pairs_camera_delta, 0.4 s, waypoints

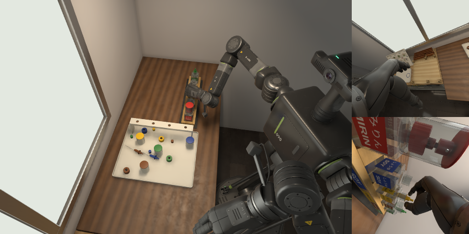R 103 -173 1433, 13 -45 88, -99 -10 9, 10, tips 14 30 125, 15 65 125, 7 45 64, -10 41 58, -22 40 53. L 105 254 555, 0 62 79, 96 -22 17, 96, tips 15 12 123, 21 -106 124, 4 -106 125, -13 -107 122, -28 -104 102. Base. Camera 1154, 0 -61 -79

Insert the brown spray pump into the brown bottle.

R: position x=-32 y=-8 z=-48 rotation rx=-2.9 ry=-3.1 rz=-3.4 grip=+6 thumb thumb_x=+1 thumb_y=-4 thumb_z=+0 index index_x=+0 index_y=+3 index_z=+0 middle middle_x=+0 middle_y=-2 middle_z=+8 ring ring_x=+0 ring_y=+0 ring_z=+4 little little_x=+0 little_y=-1 little_z=+4 | L: position x=+0 y=+0 z=+0 rotation rx=+0.2 ry=-0.1 rz=+0.1 | base forward=+0 left=+0 turn_left=+0.0
